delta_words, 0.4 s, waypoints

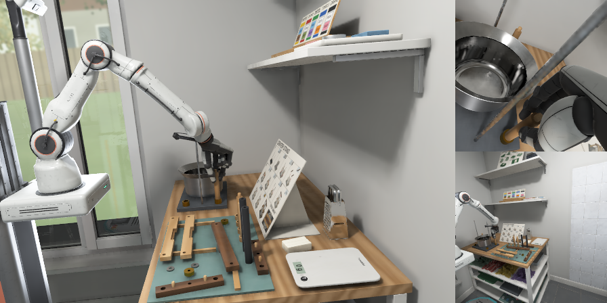R -84 416 1401, 0 100 4, 49 -3 87, 9, tips 21 50 176, 35 80 178, 8 81 177, -15 61 79, -31 59 72. Base. Camera 554, -2 21 98, 100 8 0

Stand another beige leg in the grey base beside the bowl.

R down 5 tipaway 0 close 9t501508497i498494498m500496498r500500500l501500500 B500500500
